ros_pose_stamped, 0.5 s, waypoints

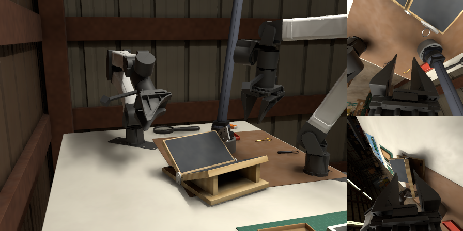R 238 -140 134, 47 66 -59, -34 -48 -80, 40. L 70 119 138, -11 -10 -99, -27 -96 13, 40. Camera 1020 347 371, -87 -44 -23, -45 89 -1
right_pose: {position: {x: 0.2384, y: -0.1401, z: 0.1340}, orientation: {x: -0.851, y: 0.271, z: -0.137, w: 0.429}}
right_gripper: {position: 0.0398}
left_pose: {position: {x: 0.0701, y: 0.1190, z: 0.1378}, orientation: {x: 0.988, y: -0.137, z: -0.050, w: 0.057}}
left_gripper: {position: 0.0399}

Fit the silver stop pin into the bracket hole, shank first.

finished: true
